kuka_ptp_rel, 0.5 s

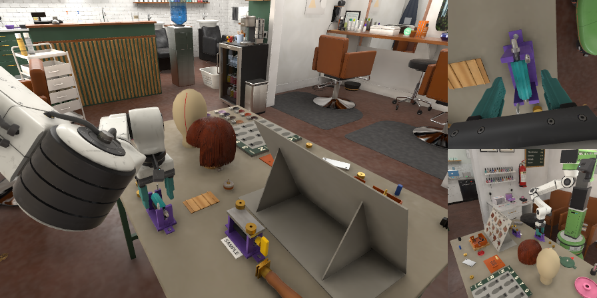R joints 77 70 -127 133 50 -80 -14, 646 -68 71, 0 0 -100, -99 16 0, 60. Torso joints 527. Base. Camera 389 -614 550, 59 64 -49, 74 -68 1

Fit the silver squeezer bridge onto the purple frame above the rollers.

PTP_REL {A1 -10.74, A2 4.75, A3 12.60, A4 1.60, A5 12.11, A6 -4.53, A7 -3.84}
